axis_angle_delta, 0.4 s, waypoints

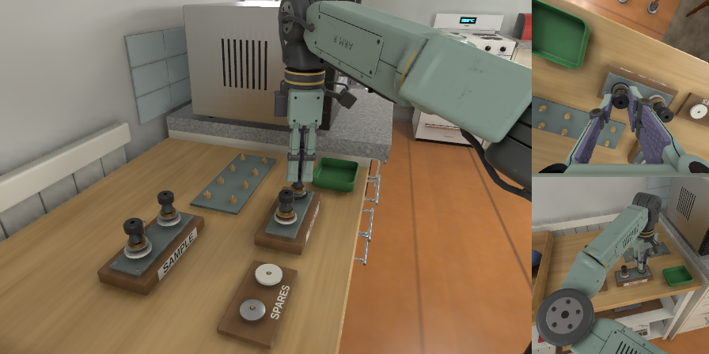R 700 -1 91, 0 0 -100, -28 96 0, 24. Camera 620 544 369, 22 -85 -48, -97 -26 1

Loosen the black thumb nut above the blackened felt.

position: 0.1 -0.1 0.1; rotation: 0.00 0.00 1.00 53.3; gripper: 2.0
